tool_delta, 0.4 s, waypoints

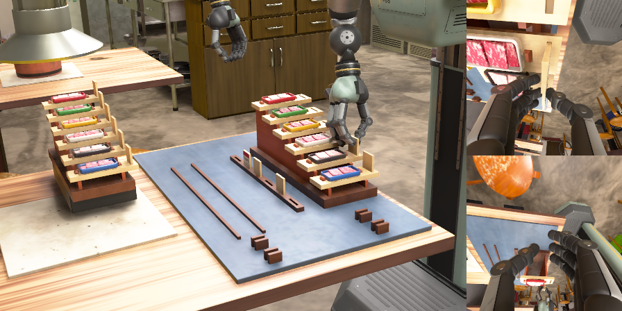R -27 383 1864, 15 97 -21, 80 0 59, 15, tips 0 -17 145, 23 15 146, 0 15 146, -23 15 147. L 258 499 1398, 3 94 -35, 92 11 37, 0, tips 0 10 145, 23 -16 147, 0 -7 146, -23 -16 147. Base. Camera 616, -2 35 94, 100 5 0

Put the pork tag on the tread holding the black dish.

R500500500500500500501t500500500i500500500m500500500r500500500 L500500500500500500503t500504500i500500500m500496500r500500500 B500500500
